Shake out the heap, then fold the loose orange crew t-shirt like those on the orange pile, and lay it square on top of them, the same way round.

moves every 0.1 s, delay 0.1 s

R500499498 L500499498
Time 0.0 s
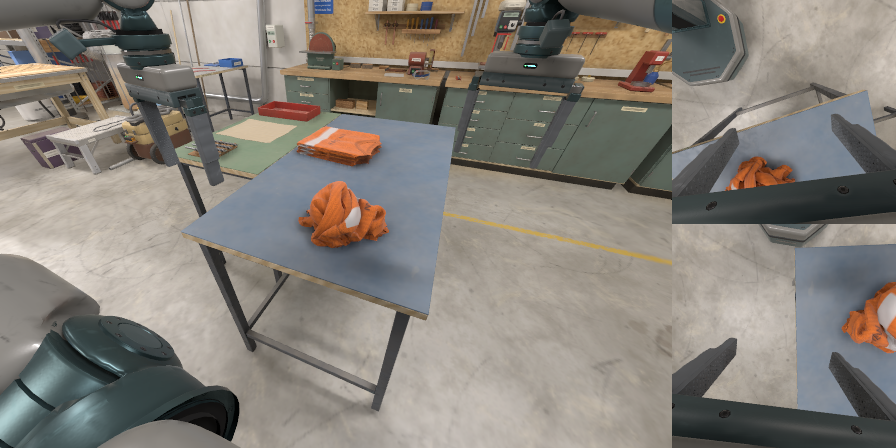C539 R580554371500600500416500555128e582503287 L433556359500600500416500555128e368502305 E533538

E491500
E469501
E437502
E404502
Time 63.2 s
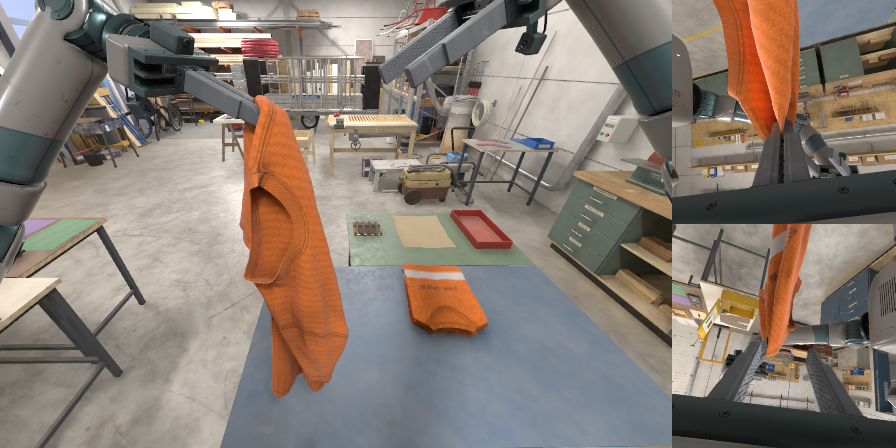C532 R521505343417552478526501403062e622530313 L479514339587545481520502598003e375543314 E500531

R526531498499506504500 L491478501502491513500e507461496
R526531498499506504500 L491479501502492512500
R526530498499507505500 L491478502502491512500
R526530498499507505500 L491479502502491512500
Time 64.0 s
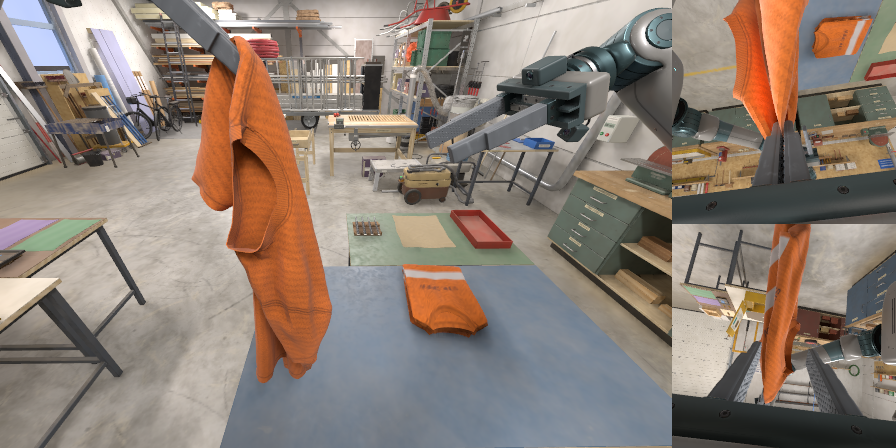C532 R539527343410542492509500400062e643550297 L473500341571570500500500600003e381518311 E500531

L497499500
hold
hold
R500499497
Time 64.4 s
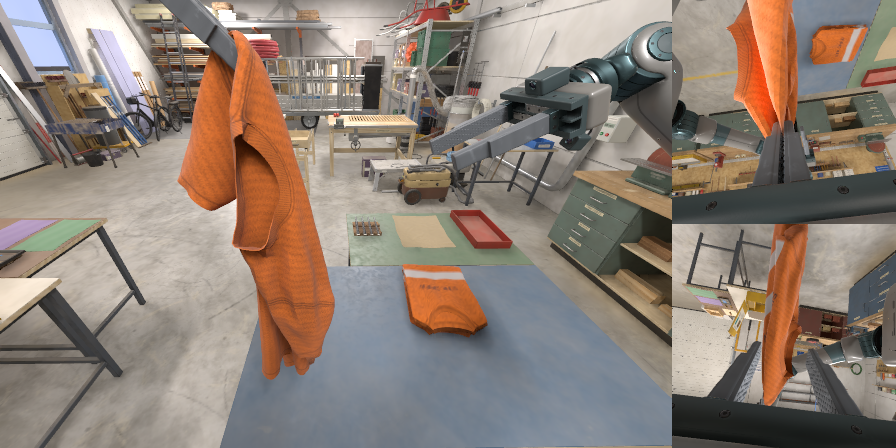C532 R539527343410542491509500400062e643551297 L473500341571571500499501600003e381518311 E500531

hold
hold
hold
hold
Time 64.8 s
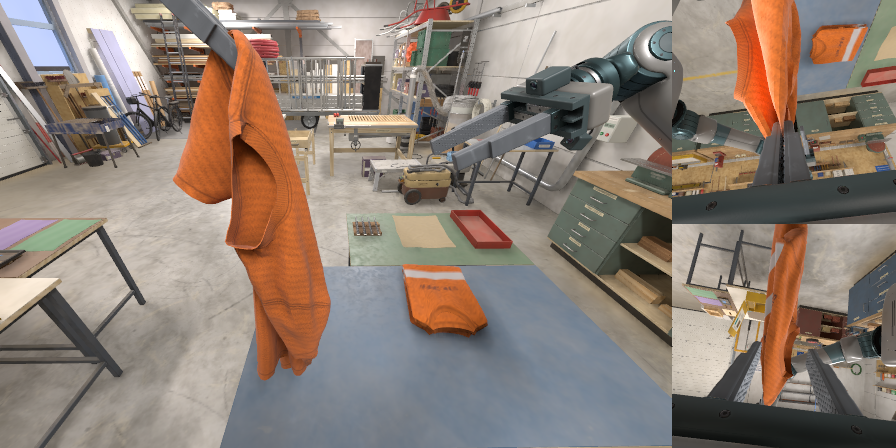C532 R539527343410542491509500400062e643551297 L473500341571571500499500600003e381518311 E500531

hold
hold
hold
R498499498 L498499498
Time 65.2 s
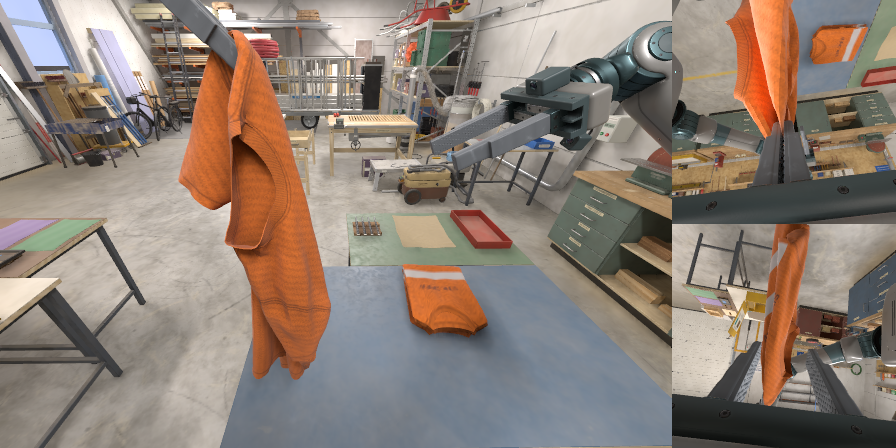C532 R539527343410542491509500400062e643551297 L473500341571571500499500600003e381518311 E500531

hold
hold
hold
L499499498
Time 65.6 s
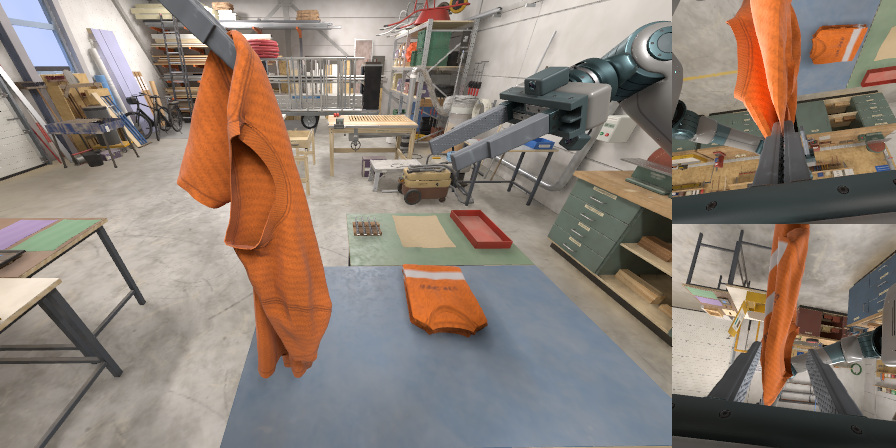C532 R539527343410542491509500400062e643551297 L473500341571571500499500600003e381518311 E500531

hold
hold
hold
hold
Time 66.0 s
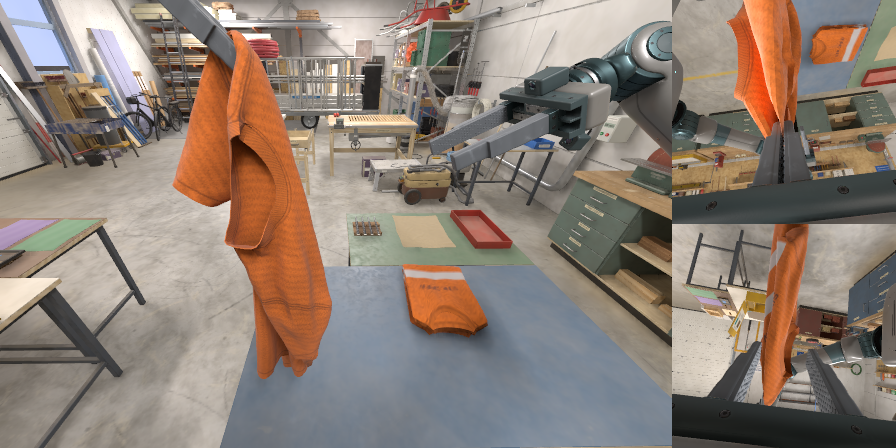C532 R539527343410542491509500400062e643551297 L473500341571571500499500600003e381518311 E500531

hold
hold
hold
hold
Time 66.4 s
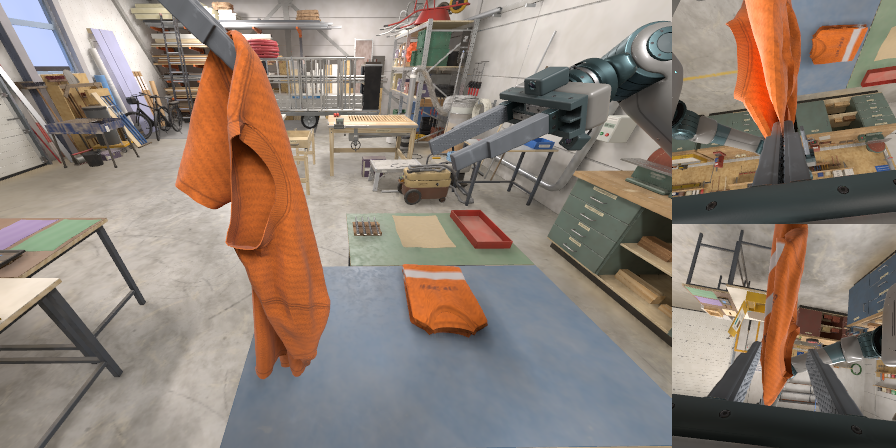C532 R539527343410542491509500400062e643551297 L473500341571571500499500600003e381518311 E500531

hold
hold
hold
hold
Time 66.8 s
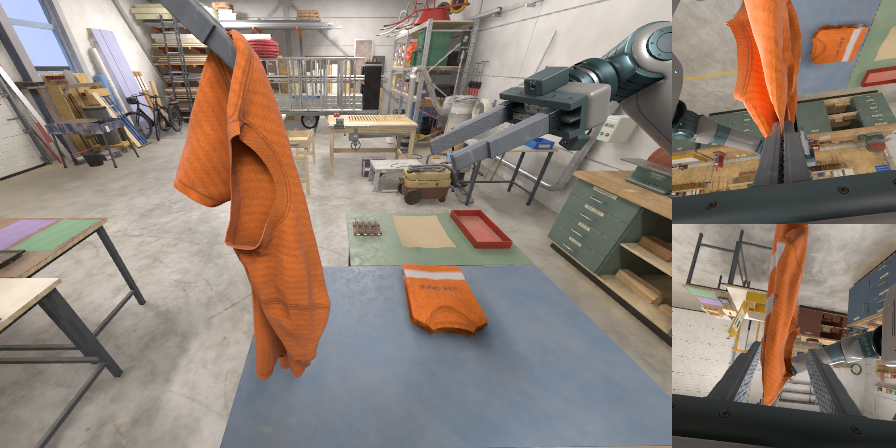C532 R539527343410542491509500400062e643551297 L473500341571571500499500600003e381518311 E500531

hold
hold
hold
hold
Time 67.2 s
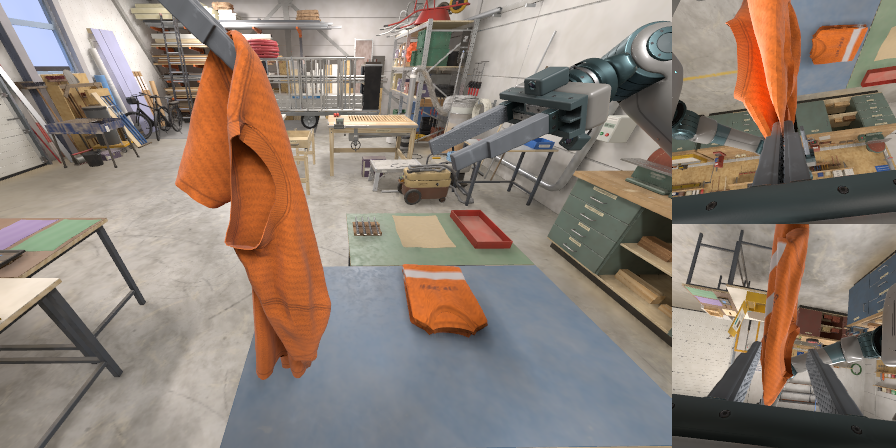C532 R539527343410542491509500400062e643551297 L473500341571571500499500600003e381518311 E500531

hold
hold
R498500499 L499499499500499500500
R495505501500503501500e502502498 L500499504501493500500
R492511503501505501500e505503494 L501499511501486500500
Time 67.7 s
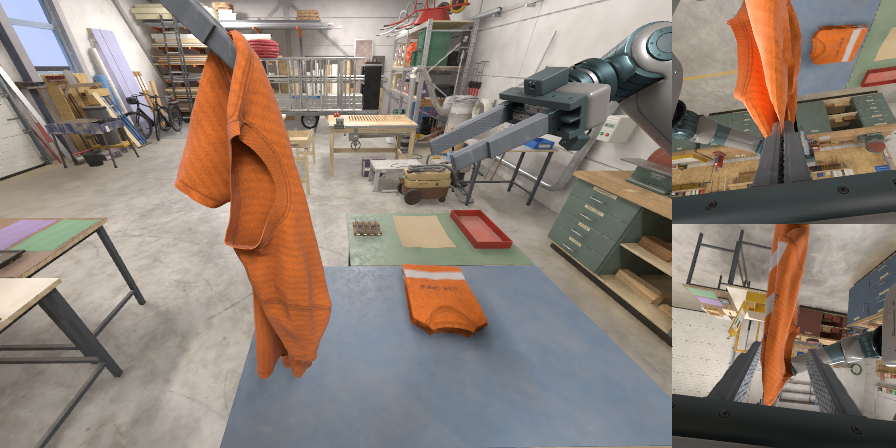C532 R538528343410542492509500400062e643551297 L473500342571571502497500600003e381518311 E500531

R491516504501507501500e506507493 L502499515501481499500
R490517504501507502500e505509494 L502499515500479499500
R489517505500507502500e503510497 L501498516500478500500
R489517506500507502500e504509495 L500498517500478500500
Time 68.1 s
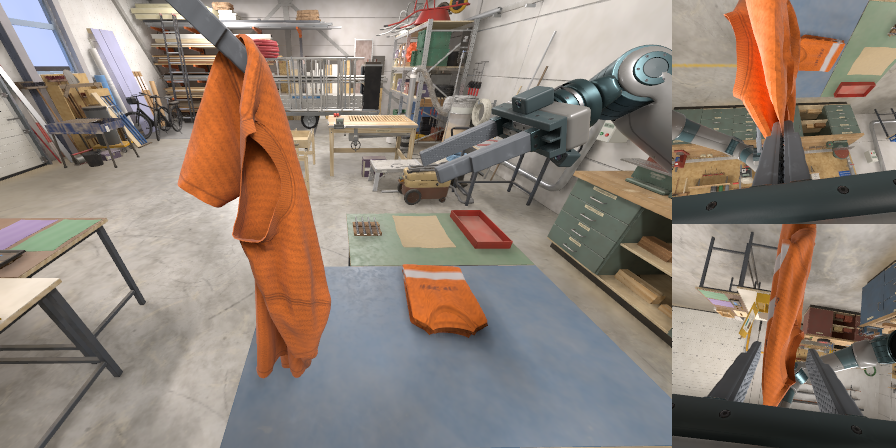C532 R535534346409541500500501400062e646554294 L474500348568571519473500596003e378516308 E500531

R490517506501507502500e504508495 L500499517500479500500
R490518506501507501500e504510496 L500500516501479500500
R490517506501507501500e502509498 L501497516501479499500
R490517505500507501500e502507498 L500498516501479500500
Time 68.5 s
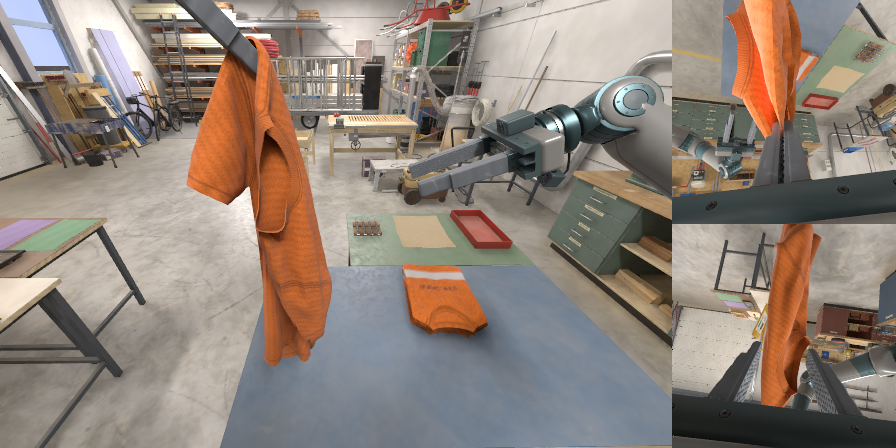C532 R531541348408539508492501400062e647557292 L474500354561571536449500586003e378512305 E500531

R490518504500507502500 L500498515500479499500
R490516505501507502500 L500499515500479500500
R490517505501507502500 L499499515500479500500
R489517505501507501500 L499499515501479500500
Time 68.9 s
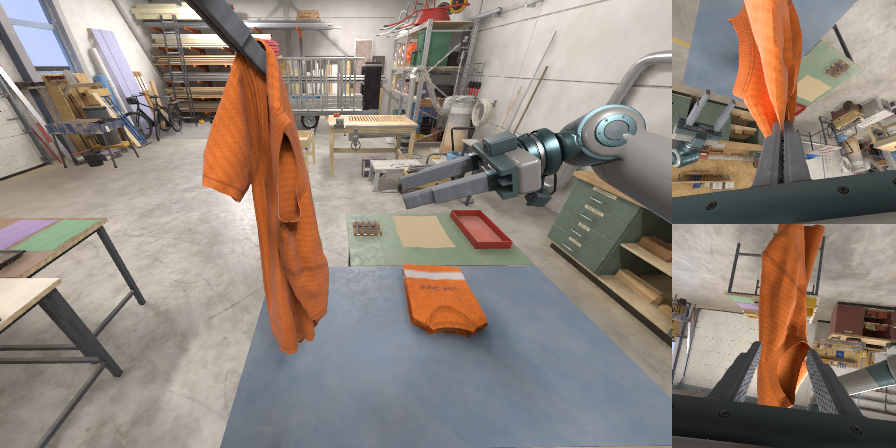C532 R528547351408537516483502401062e648559290 L474500361550571550429501570003e380507304 E500531

R489517506500507501500 L499498515501478500500e512483497
R490517506501507501500 L498499515501478500500e514482498
R490517505501507502500 L498498514500479500500
R490517505501507502500 L499499514500479500500
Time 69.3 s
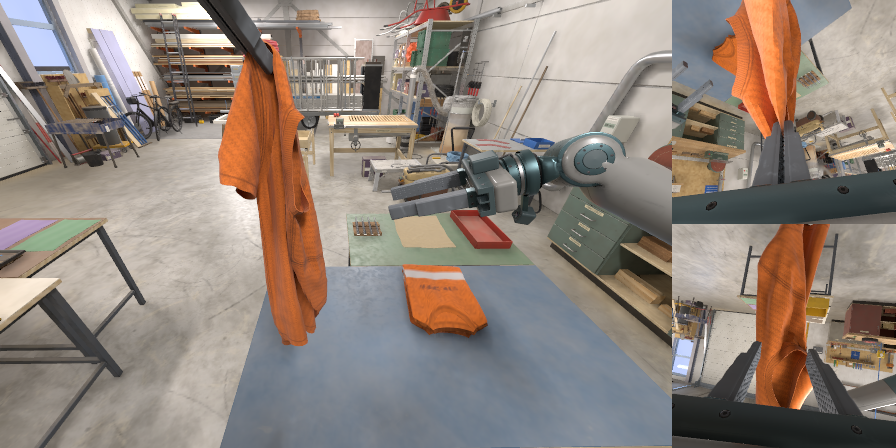C532 R524554353410535525475502403062e649561289 L474500367535571561413500549003e385501303 E500531

R490518505500507502500 L499498514501479500500
R490518506500507501500 L498499514501479500500
R490518506501507501500 L497498513501479500500
R490517505501507501500 L497499513500479500500
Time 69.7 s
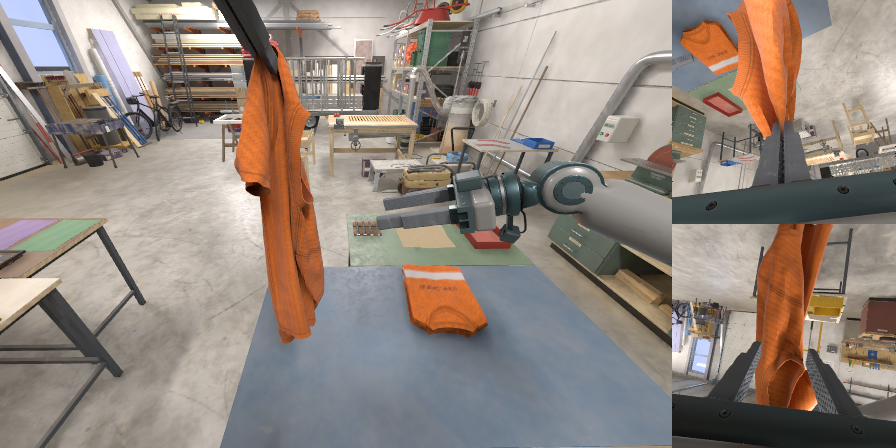C532 R521561356411533532466502406062e649562289 L474500372518571568403500525003e392495304 E500531

R490517505501507502500e499500502 L497498512500479500500
R490517505500507502500e497501504 L498498512501479500500e529485503
R490516505500507502500 L498499512501478500500e530485503
R489516505501507501500 L498498511501478500500
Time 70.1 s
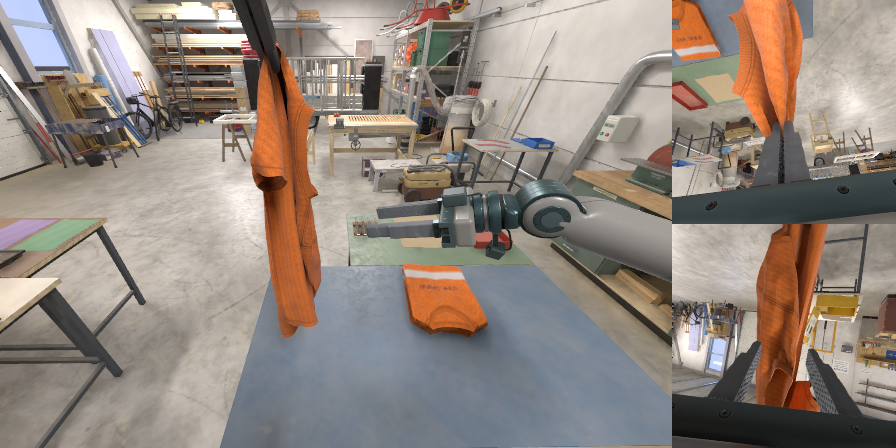C532 R518567358414531540458501409062e648562290 L473500377499571570400500499003e402490304 E500531

R489518505501507501500 L498499511500479500500
R489518505501507501500 L497499511500479500500
R489517505500507501500 L497499511501479500500e536488501
R490517505500508502500 L497499511501479501500e537484496
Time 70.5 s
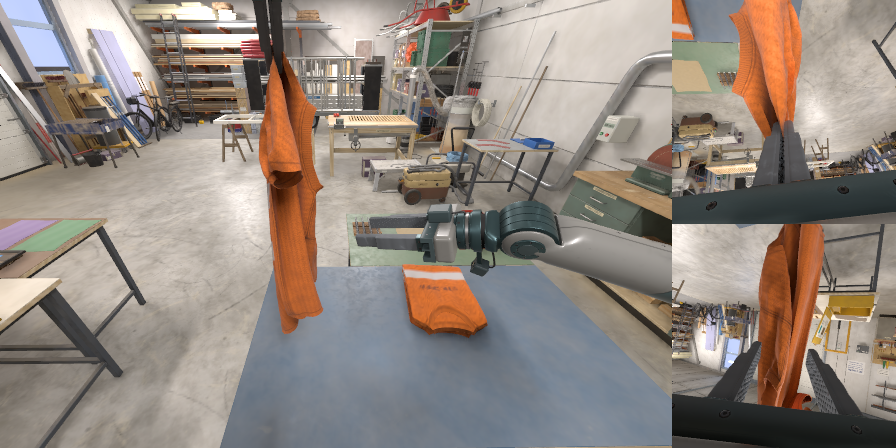C532 R514574361417530547451501413062e646568293 L473500382481571567404500473003e413486306 E500531

R490517505501507502500 L498498510501479501500e540482494
R490517505501507502500 L498498509501479500500e543485495
R490517505501507501500 L498498509501479500500e545488496
R490516505501508501500 L497499510501479500500e547492498
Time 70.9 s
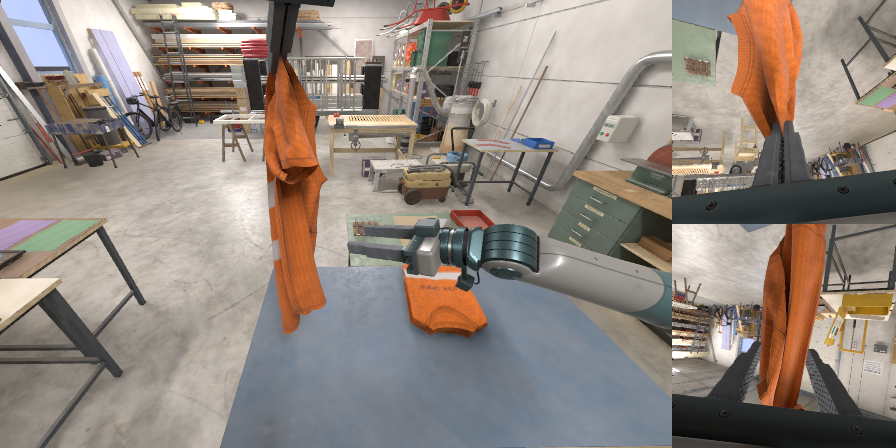C532 R511580363421528555443500418062e641578296 L472500386464571560414500449003e428479303 E500531

R490516505501508502500 L497499510500479500500e550498502
R490516505501507502500 L497498509501480500500e549503505
R492511503500505501500 L499498505501487500500e535505504
R496505501
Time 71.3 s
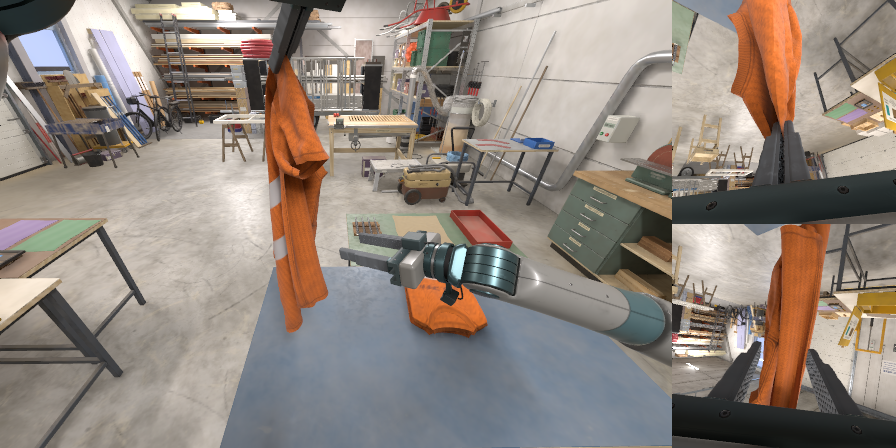C532 R508586365425526561437500423062e636588298 L472500390451571550429500430003e443479303 E500531

hold
hold
hold
hold
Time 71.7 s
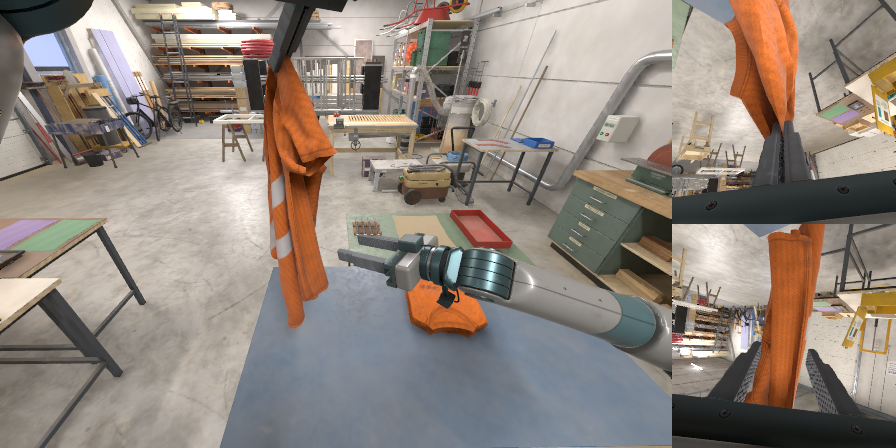C532 R508586365426526562436500423062e636588298 L472500390450571550429500429003e444479303 E500531

hold
hold
hold
hold
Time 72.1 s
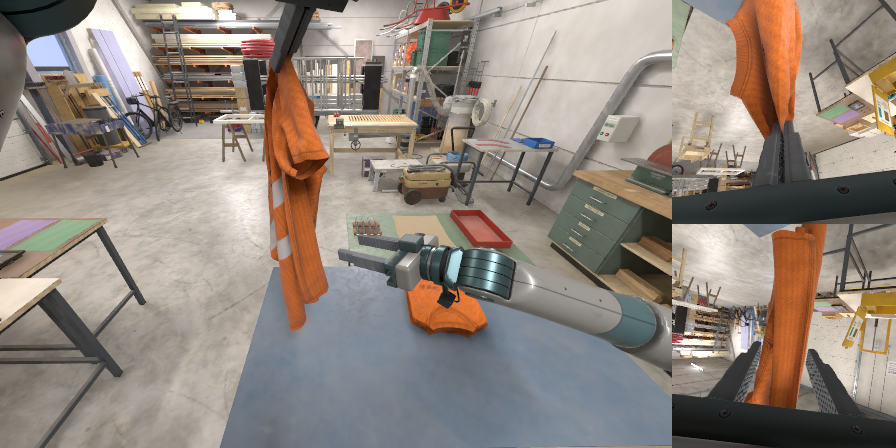C532 R508586366426526562436500423062e636588298 L472500390450571550429500429003e444479303 E500531

L497498497500499500500
hold
L498499498
hold
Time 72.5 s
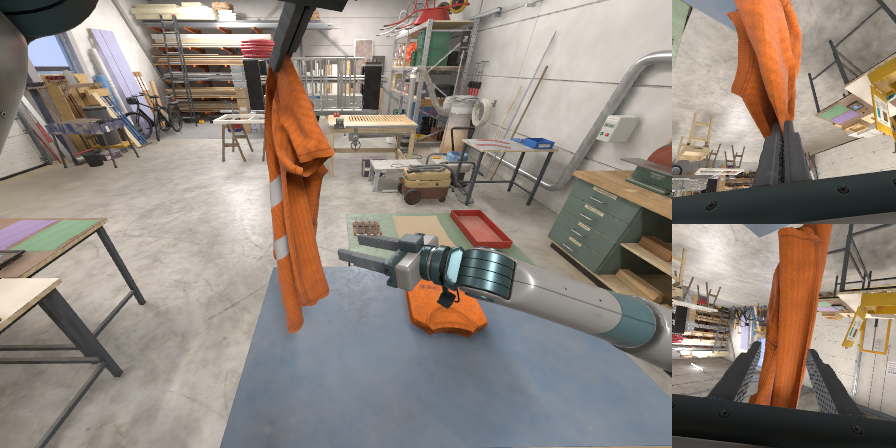C532 R508586365426526562436500423062e636588298 L472500390450571549430500429003e445479303 E500531

hold
hold
hold
R498499498 L497499497
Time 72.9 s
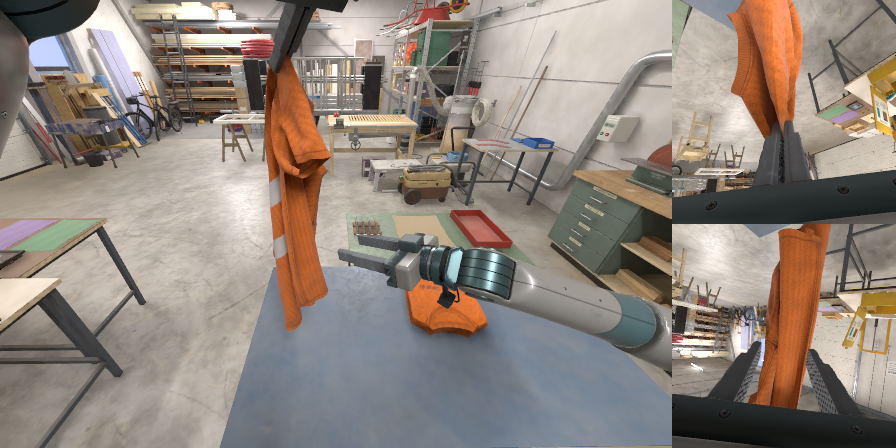C532 R508586366426526562436500423062e636588298 L472500390450571549430500429003e445479303 E500531

R497499498 L497499497
hold
hold
hold
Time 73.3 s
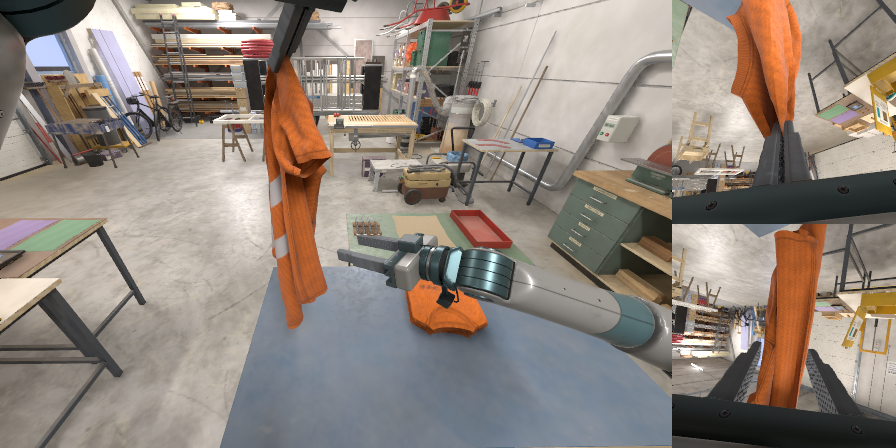C532 R508586365426526562436500423062e636588298 L472500390450571549430500429003e444479303 E500531

hold
hold
hold
hold
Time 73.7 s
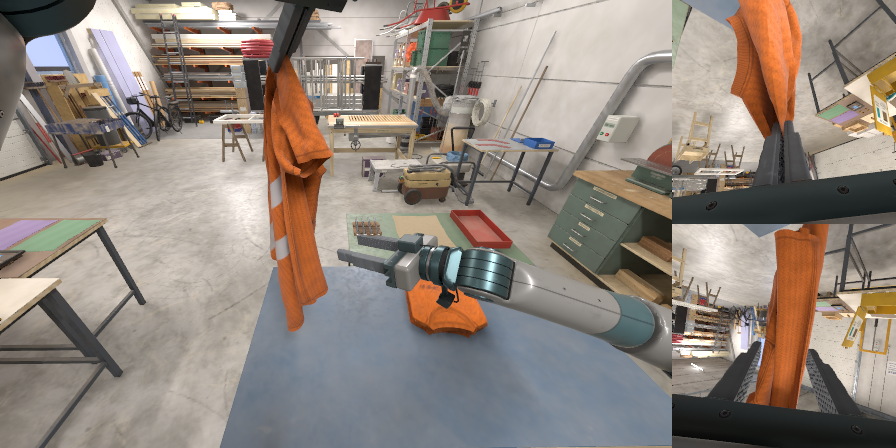C532 R508586365426526562436500423062e636589298 L472500390450571549430500429003e444479303 E500531

hold
hold
hold
hold
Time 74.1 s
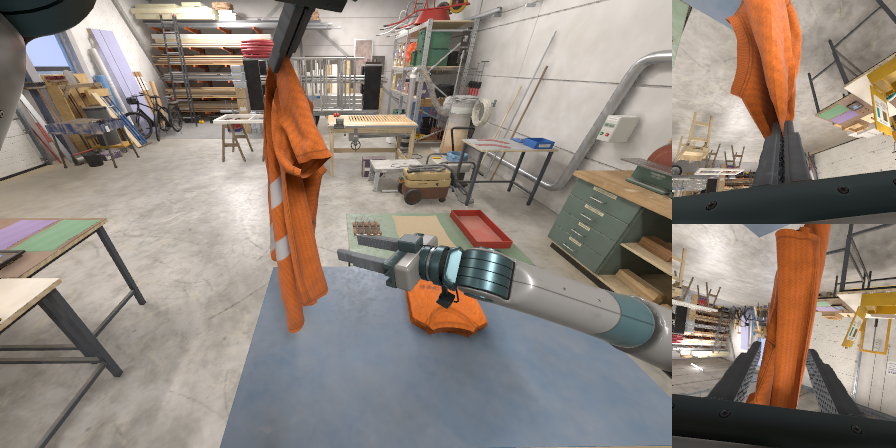C532 R508586365426526562436500423062e636589298 L472500390450571549430500429003e444479303 E500531

hold
hold
hold
hold
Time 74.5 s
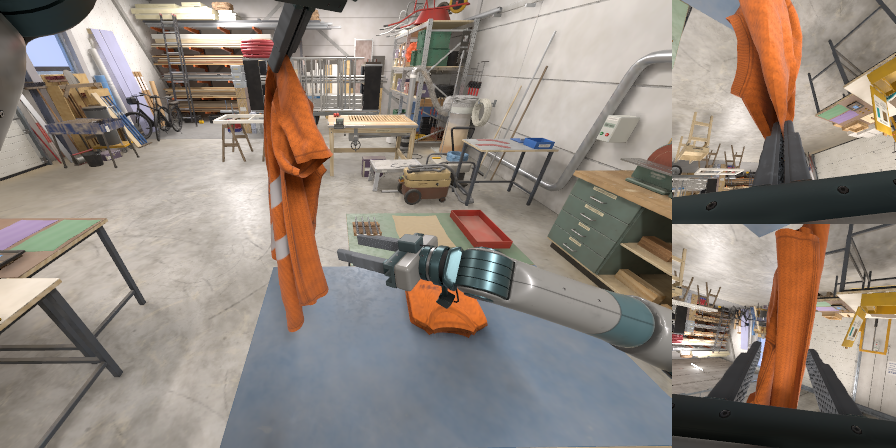C532 R508586365426526562436500423062e636588298 L472500390450571549430500429003e444479303 E500531

hold
hold
hold
hold
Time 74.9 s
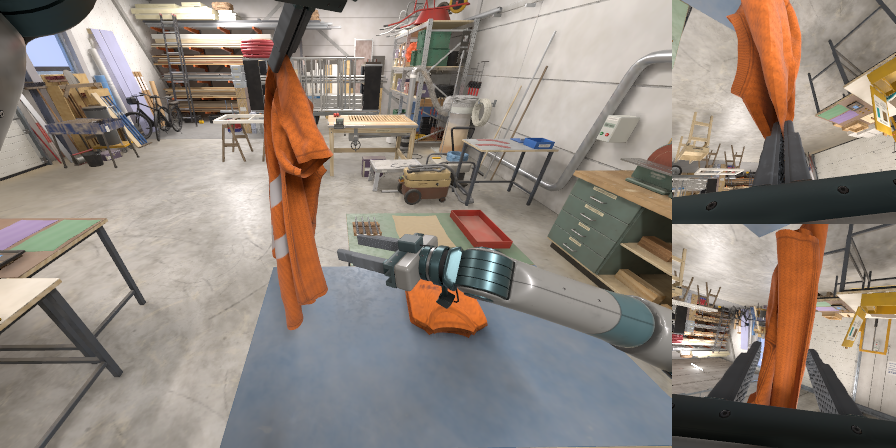C532 R508586365426526562436500423062e636588298 L472500390450571549430500429003e444479303 E500531

hold
R499499500500499500497
R499496508501493502500
R500493517502487503496
R501491519503487504500
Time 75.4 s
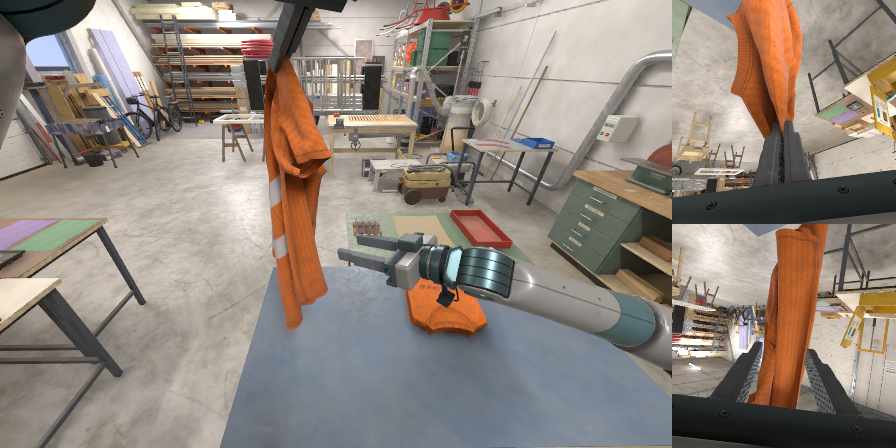C532 R507586367423525558440499420055e638585298 L472500390450571550430500429003e444479303 E500531

R502491515502491503500
R500494509501494502500
R499494507501494502500
R496496503501493502500 L497498497
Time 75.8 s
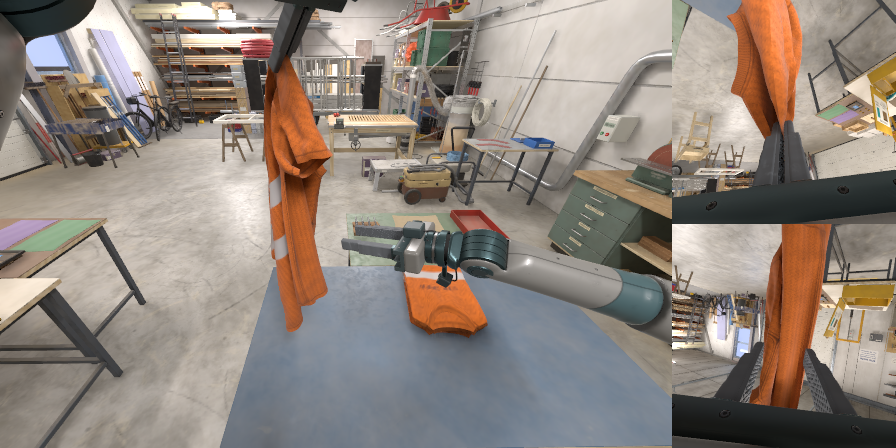C532 R508584373415521549450499414055e639575299 L472500390450571549430500429003e444479303 E500531

R496496503501493502500
R501496509501496501496
R504496514e496478507 Le504503504
R503496511501498500500e497516502
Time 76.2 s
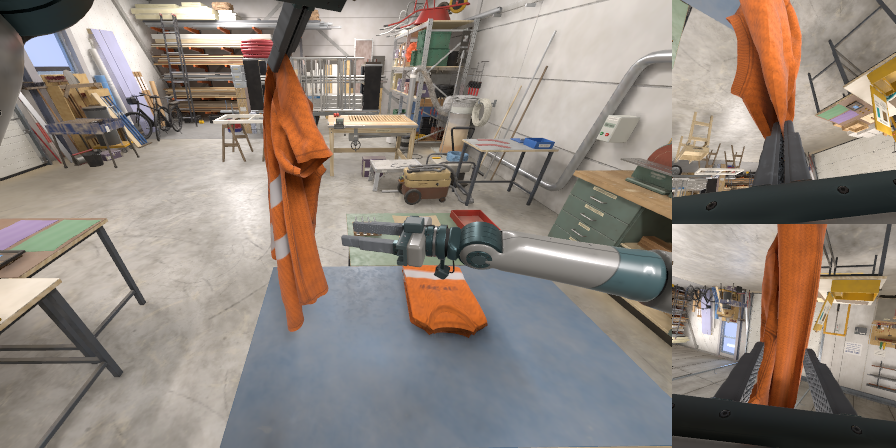C532 R508582376412518543456499410051e639560301 L472500390450571550430500429003e444479303 E500531

R499496505501495501500e494539502
R498494502501493502500e494541501
R499493503501493503500e492538502
R499495504501494502500
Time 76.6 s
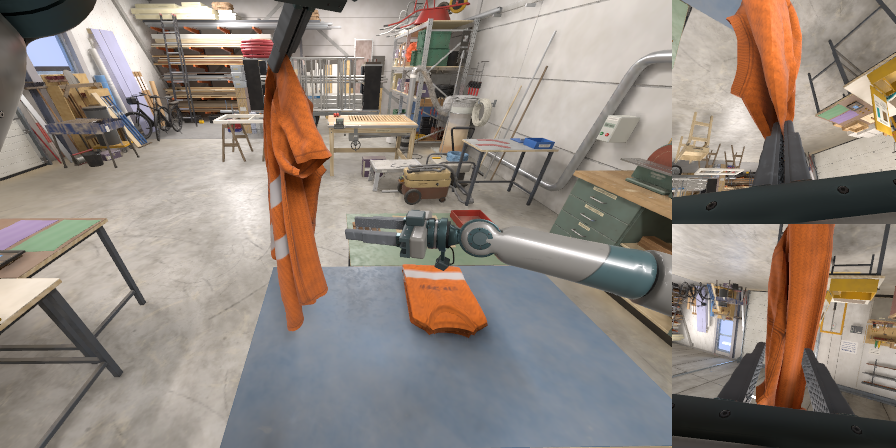C532 R509582379409517539460499408051e638572301 L472500390450571549430500429003e444479303 E500531

R499495505502495502497
R495494509502493503500
R490493515501489504500
R486491520501485505500e460533526
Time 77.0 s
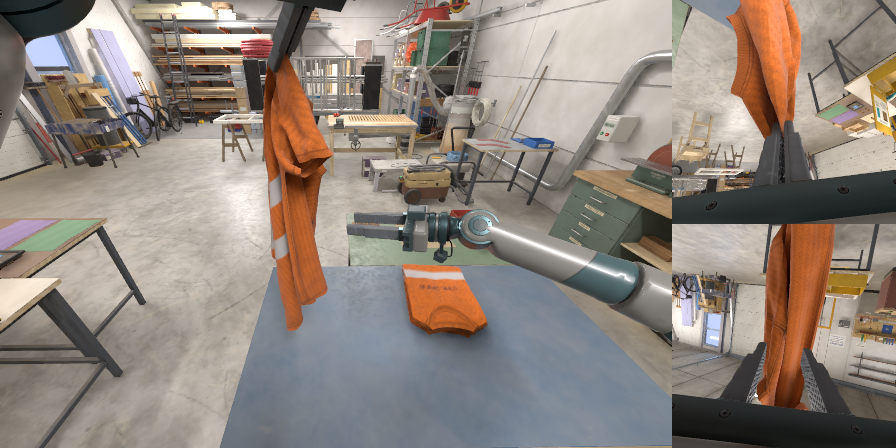C532 R509580382406513532468500405048e632582304 L472500390450571550430500429003e444479303 E500531

R483490523501484506495
R483490523501483506500
R483490522501484506500
R487492515501487505500
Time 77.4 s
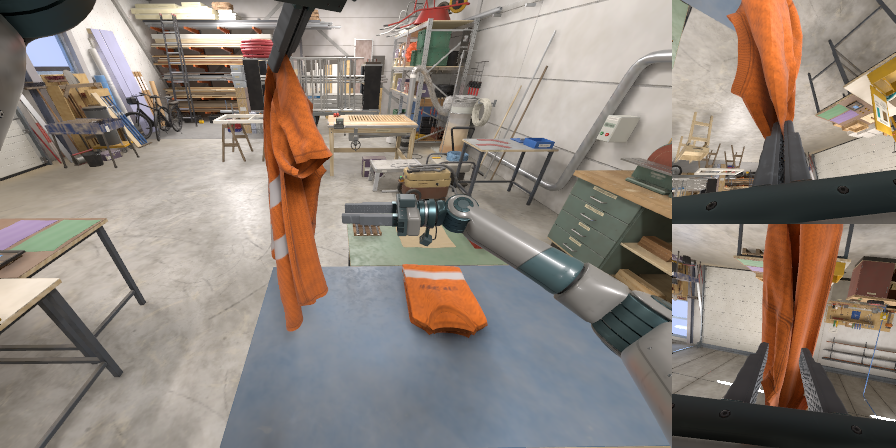C532 R504577391401507512488499401043e615590315 L472500390450571549430500429003e444479303 E500531

R492494507
hold
R499498498
hold
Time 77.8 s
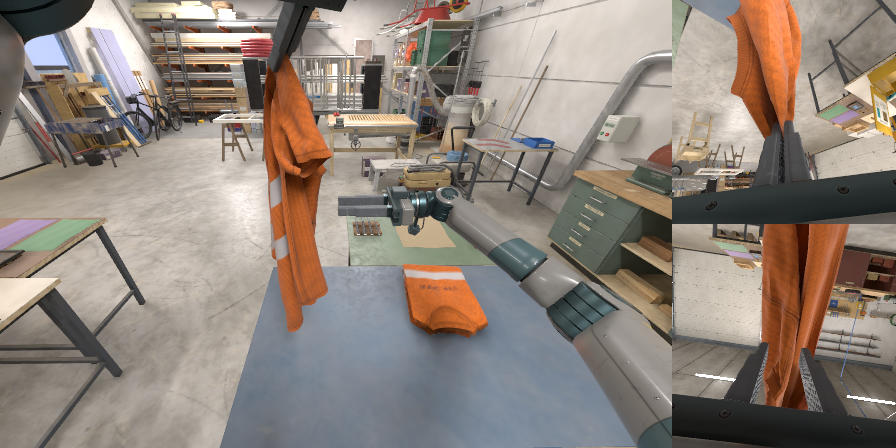C532 R501575394400503503497500400043e610590318 L472500390450571549430500429003e444479303 E500531

hold
hold
hold
hold
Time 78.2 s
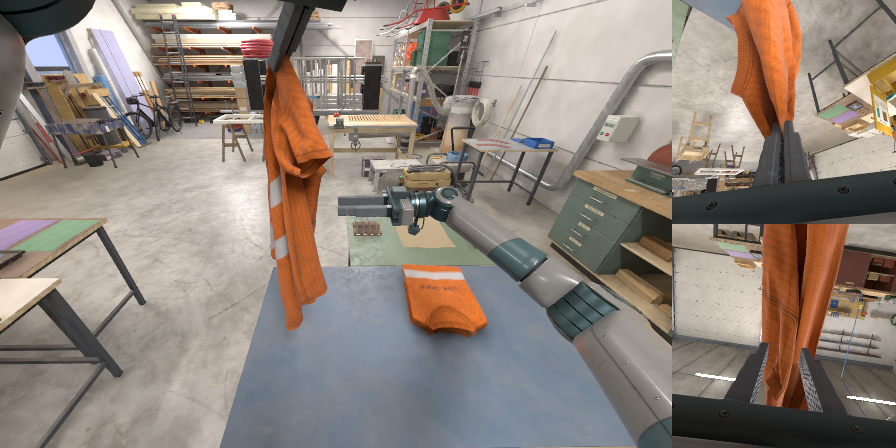C532 R501575394400503503497500400043e609590319 L472500390450571549430500429003e444479303 E500531

hold
hold
hold
hold
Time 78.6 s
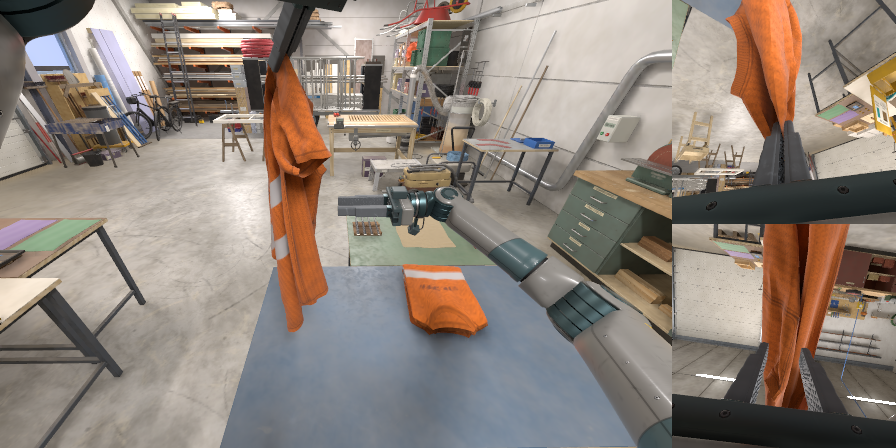C532 R501575394400503503497500400043e610590319 L472500390450571549430500429003e444479303 E500531

hold
hold
hold
hold
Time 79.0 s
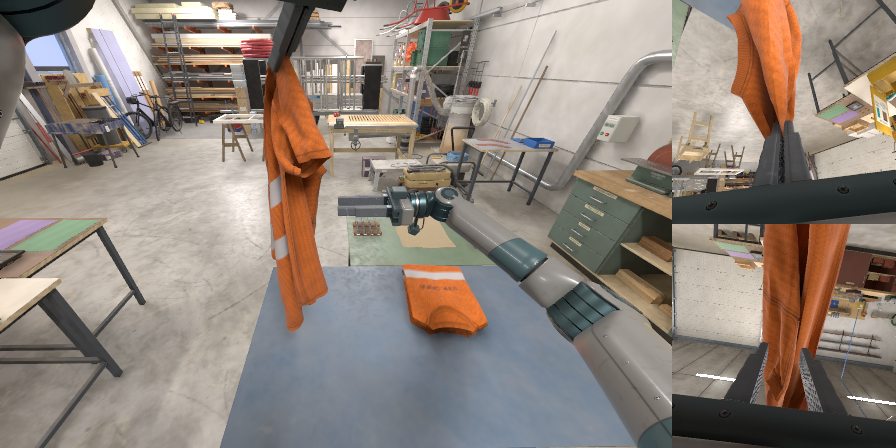C532 R501575394400503503497500400043e610590319 L472500390450571549430500429003e444479303 E500531

hold
hold
hold
hold
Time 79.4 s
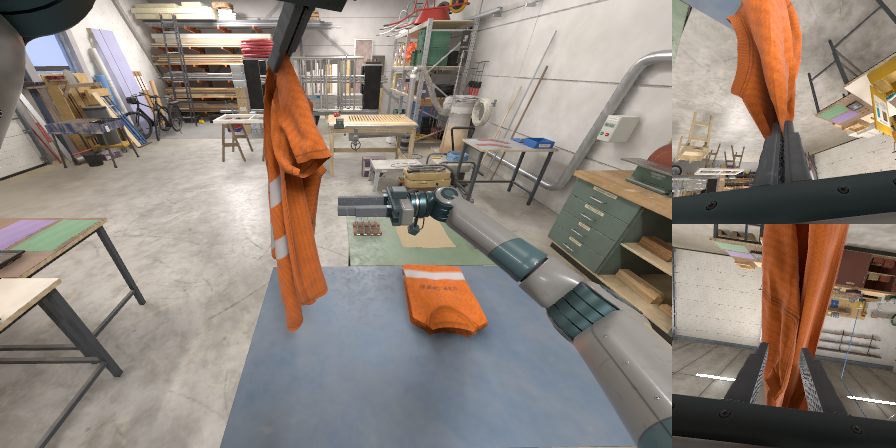C532 R501575394400503503497500400043e610590319 L472500390450571549430500429003e444479303 E500531

hold
hold
hold
hold
hold
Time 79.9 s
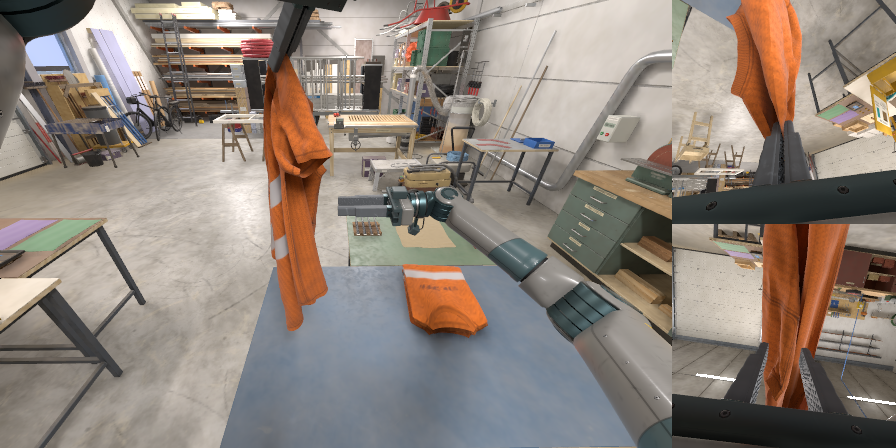C532 R501575394400503503497500400043e610590319 L472500390450571549430500429003e444479303 E500531

hold
R486496498e487504506
R473493497500500500497e480505509
R463491496
R462490497
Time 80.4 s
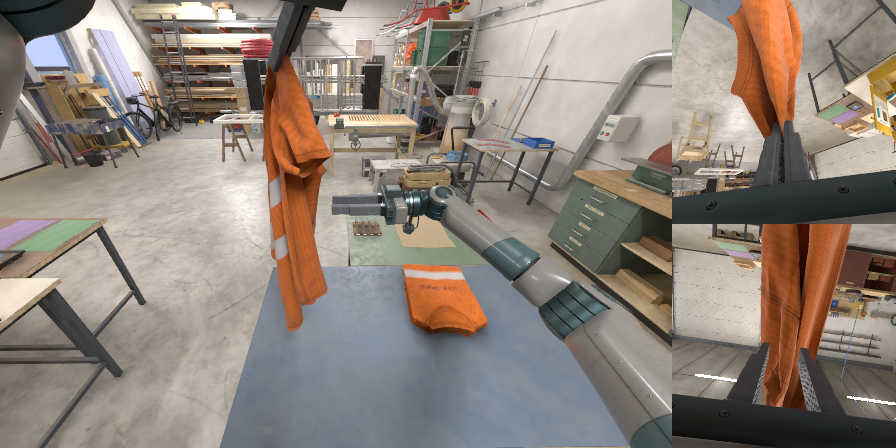C532 R494574394400503503497499400040e605591321 L472500390450571549430500429003e444479303 E500531

R462491497
R465492497
R475501497
R486510498
